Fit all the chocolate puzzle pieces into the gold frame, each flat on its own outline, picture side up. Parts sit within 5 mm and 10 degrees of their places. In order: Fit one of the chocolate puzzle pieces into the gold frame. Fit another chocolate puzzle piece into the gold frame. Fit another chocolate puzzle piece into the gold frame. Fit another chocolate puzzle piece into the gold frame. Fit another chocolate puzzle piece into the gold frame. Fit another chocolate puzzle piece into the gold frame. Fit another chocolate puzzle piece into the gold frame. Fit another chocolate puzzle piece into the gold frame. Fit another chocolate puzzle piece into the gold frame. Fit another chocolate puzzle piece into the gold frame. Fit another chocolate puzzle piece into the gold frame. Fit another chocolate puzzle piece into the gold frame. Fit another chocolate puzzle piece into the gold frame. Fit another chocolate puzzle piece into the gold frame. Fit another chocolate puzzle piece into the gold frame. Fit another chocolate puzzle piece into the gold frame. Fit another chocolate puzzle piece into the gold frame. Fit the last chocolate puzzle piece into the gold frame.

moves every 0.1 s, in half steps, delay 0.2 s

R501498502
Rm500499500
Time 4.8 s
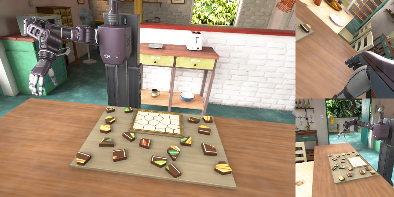C528 R402582418500600500482500402081t513490603i518589604m503590605r489590602l476588586e359535492

Ri498500500m500484499r500491501l500498501
Ri496500500m500463488r500464495l502480506
R504500502i496500500m501452468r502446473l505455497
Ri497500500m502463463r502455456l506448474
Rm502483472l504465460
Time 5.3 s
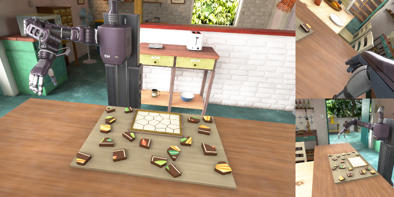C528 R401582418500600500482500402074t513490603i515589604m503563600r489567602l477577590e359535492

Rr501496480
Rm500498494l500499487
Rm500500496r500500498l501500498
Rr500501496l500501497 B501505503
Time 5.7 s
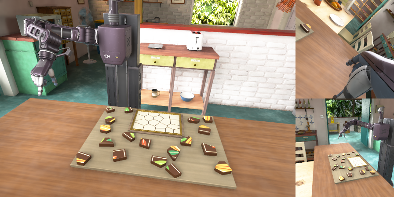C528 R402582418500600500482500402061t513489603i513589604m505537566r492533560l482532553e359535492

Rr500501497l500501497 B504516512
B508532524
Rr500500499 B512545535
B513554541
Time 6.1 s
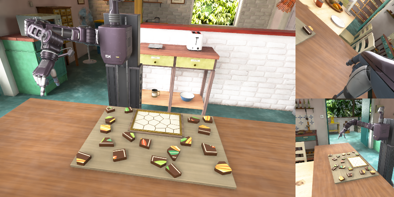C528 R407582416501600500484500401061t513489603i513589604m505537563r492534556l482533550e362535489

B513556542
B512551538
B510540530
B507526520
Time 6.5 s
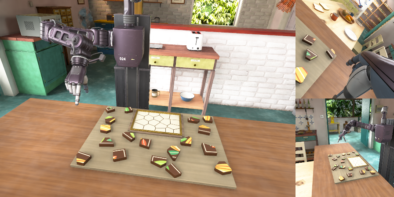C528 R446582402500600500495500400061t513489603i513589604m505537563r492534556l482533550e390535471

B503512509
B505511510
R493498504 B511522519
B518538531
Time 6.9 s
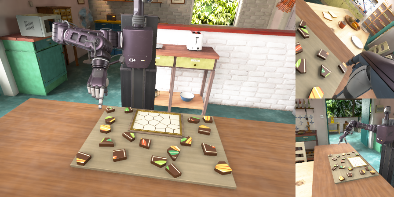C528 R463582398500600500500500400061t513489603i513589604m505537563r492534556l482533550e407535463

B522549539
B523553543
B523551541
B519542534
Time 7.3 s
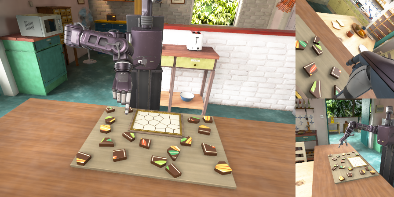C528 R492582390500600500510500400061t513489603i513589604m505537563r492534556l482533550e427535451

B513529524
B506515512
B506509508
B512516516
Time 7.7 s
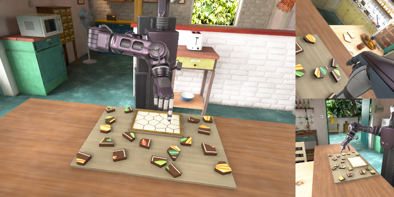C528 R522582384500600500518500402061t513489603i513589604m505537563r492534556l482533550e454535438

B521530529
B529542539
B533548544
B533547543
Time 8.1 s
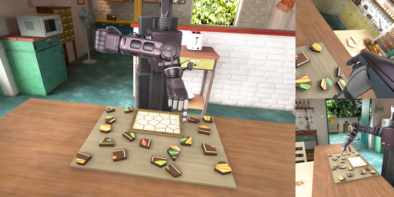C528 R537582381501600500524500403061t513489603i513589604m505537563r492534556l482533550e466535432

B528541538
B521530528
B511516516
hold
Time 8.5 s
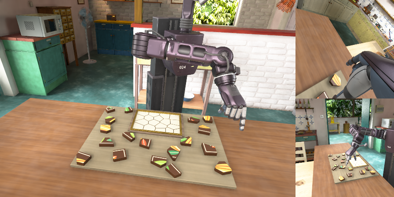C528 R577582375500600501535501406061t513489603i513589604m505537563r492534556l482533550e499535417

hold
hold
hold
hold
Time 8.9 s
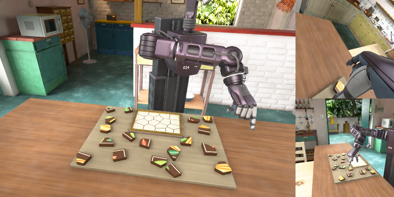C528 R581582375500600500536500407061t513489603i513589604m505537563r492534556l482533550e507534415

hold
hold
hold
hold
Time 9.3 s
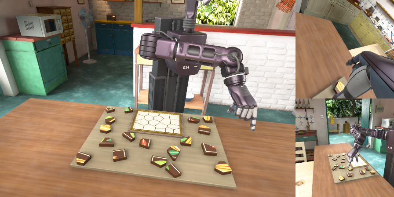C528 R582582375500600500536500407061t513489603i513589604m505537563r492534556l482533550e507535415

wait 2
R501494502
R500484503e500486500
R501474504e500474500
R501464504e500462500
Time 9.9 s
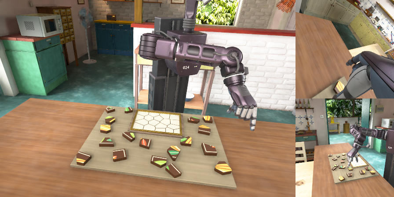C528 R581582375500600500536500407061t513489603i513589604m505537563r492534556l482533550e507535415

R503456503e500460500
R501446502e500454500
R501444502e500452500
R501444502e498448501
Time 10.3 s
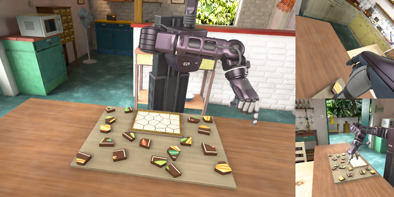C528 R581575375500600500536500407061t513489603i513589604m505537563r492534556l482533550e507528415

R501450504e500452500
R501452504e500454500
R503456503e500456500
R501454502e500456500
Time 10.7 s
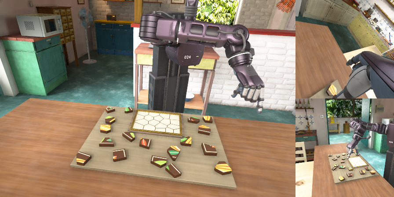C528 R581564375500600500536500407061t513489603i513589604m505537563r492534556l482533550e507518415

R503456503e500456500
R501454504e498456501
R501458504e500460500
R500458503e499462498
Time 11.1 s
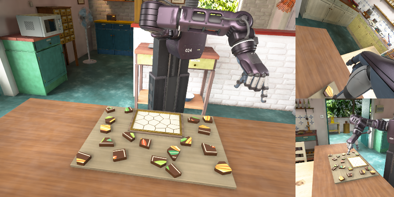C528 R581556374500600500536500407061t513489603i513589604m505537563r492534556l482533550e507509415

R501456502e499456498
R501452502e500452500
R503454503e500454500
R501454504e500454500
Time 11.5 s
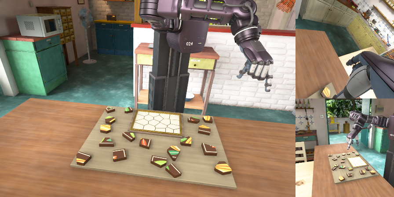C528 R581547375500600500536500407061t513489603i513589604m505537563r492534556l482533550e507501415

R501454504e500454500
R501452502e498456501
R501456502e500460500
R503458503e500460500
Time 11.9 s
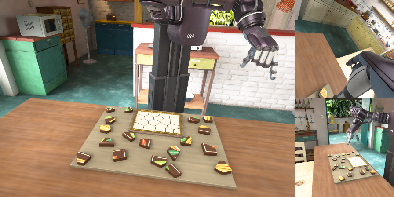C528 R581538375500600500536500407061t513489603i513589604m505537563r492534556l482533550e507492415

R501460504e499460498
R501456504e500456500
R501456504e498456501
R503458503e500460500
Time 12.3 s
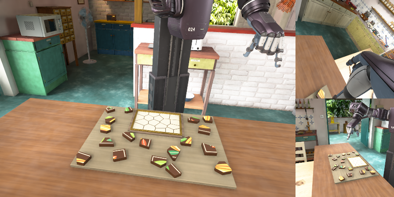C528 R581530375500600500536500407061t513489603i513589604m505537563r492534556l482533550e507484415

R503460503e499460498
R501462502e499458498
R501468504e499462498
R501480504e497476500
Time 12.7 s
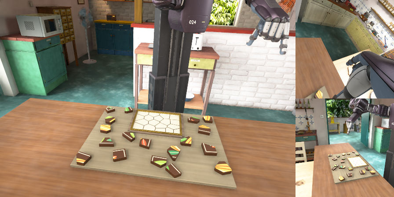C528 R581522375500600500536500407061t513489603i513589604m505537563r492534556l482533550e507475415

R501490504
hold
R501496502
hold
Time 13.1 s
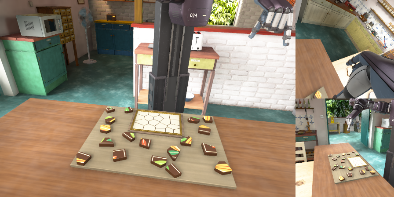C528 R581518375500600500536500407061t513489603i513589604m505537563r492534556l482533550e507470415

hold
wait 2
R500502503501498502500
R499508498504494502500
R496516495505488503500e496524495
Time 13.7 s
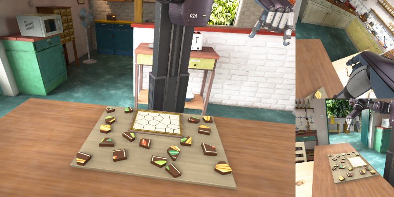C528 R581517375500600500536500407061t513489603i513589604m505537563r492534556l482533550e507470415

R492524494508484504500e492540494
R487532490512478505500e488550495
R480540485514474504500e486556496
R472550482514470504500e485566497
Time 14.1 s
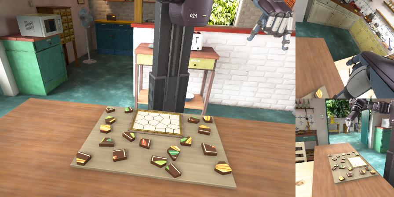C528 R580520374498600504543504410061t513489603i513589604m505537563r492534556l482533550e506474414

R462558479514466501500
R450568477516464500500e477578506
R440574477513462497500e475584510
R427586478511462494500e470588517
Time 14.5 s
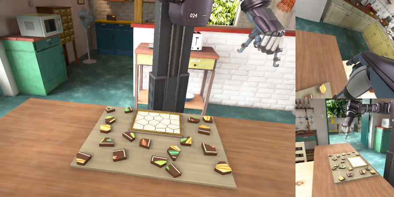C528 R575530370494599513560514421061t513489603i513589604m505537563r492534556l482533550e503486413

R412592479506462492500e465580524
R401598484504464492500e463580531
R391600491499468490500e460574536
R384604498495470488500e458566537
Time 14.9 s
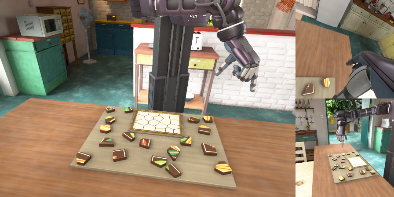C528 R561547365493598520578518440061t513489603i513589604m505537563r492534556l482533550e498502416

R376602504493472488500e459558542
R374596511490476491500e461552543
R378590519486480493500e462546542
R383580525485484494500e464538541
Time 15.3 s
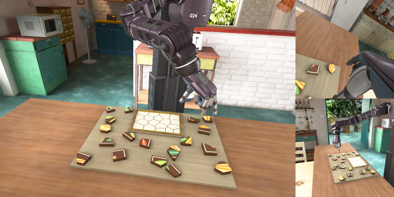C528 R538567363497598517590510457061t513489603i513589604m505537563r492534556l482533550e490516424

R392568527486486496500e468528537
R402558529486488499500e473522533
R417548525487490500500e479518528
R435534522488494502500
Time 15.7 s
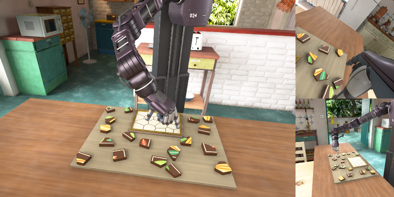C528 R514583367501600509595502467061t513489603i513589604m505537563r492534556l482533550e483524432

R454522517491496502500
R473510512
R489504506498498501500
hold
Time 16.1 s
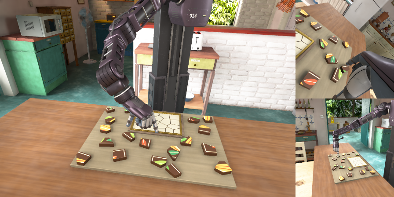C528 R500591371500600501596500472061t513489603i513589604m505537563r492534556l482533550e478526437

hold
hold
hold
hold
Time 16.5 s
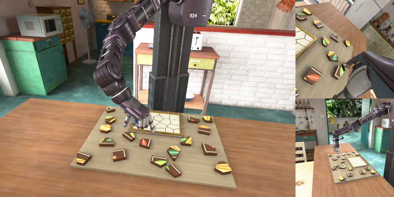C528 R498592372500600500596500473061t513489603i513589604m505537563r492534556l482533550e478526437

R503498503
R504498505
R504496505
hold
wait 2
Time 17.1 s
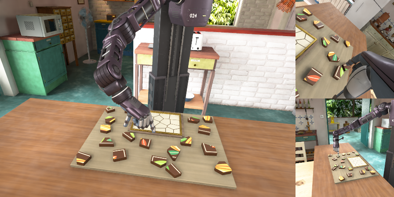C528 R499592372500600500596500473061t513489603i513589604m505537563r492534556l482533550e478526438

R500502503500504500500t500512501i500489501
R497504500500508500500
R492510499500518500500t500513501i500486501
R486516496500528500500t500511500i500494500
R481524495500538500500t500506500i500494500
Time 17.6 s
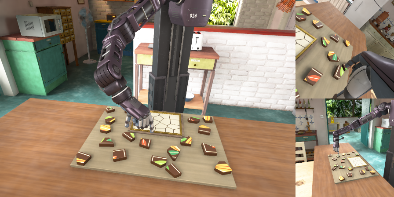C528 R498592372500600500596500471048t513498605i513580605m505537563r492534556l482533550e477527438

R475528492499546498500t500505500i500495500
R471534493500556500500t500510500i500488500m500500499r500500499l500500499
R468536490498562501500t500501500i500498500r499500500l501500500
R468538490498564501500t501515498i501484498m500500498r500500499l500500499
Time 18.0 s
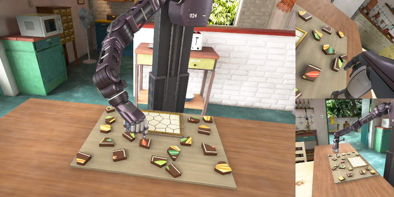C528 R495597370500600501586500449034t513507605i513572605m505537563r492534556l482533550e476529441

R467540488498562501500t500496500i500504500m500499500r500500501l500500501
R470538492500560500500t500496500m500500501
R472534492500554500500m500500501
R478526492500546500500
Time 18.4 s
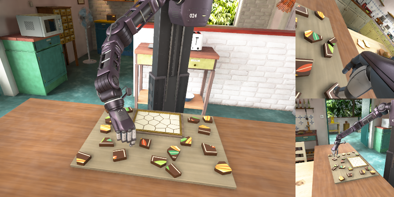C528 R488605368500600500557500418019t513517604i514560605m505537561r492534555l482533549e474531445

R484520493498536501500
R489512496498524501500
R494508499500514500500
R498502501500506500500
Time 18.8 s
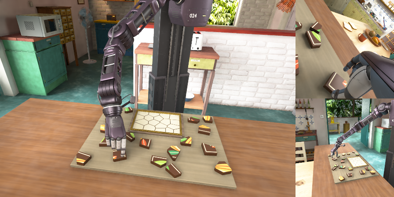C528 R483611366500600500528500404031t513509605i513569605m505537562r492534556l482533550e476533445

hold
hold
hold
R503506503
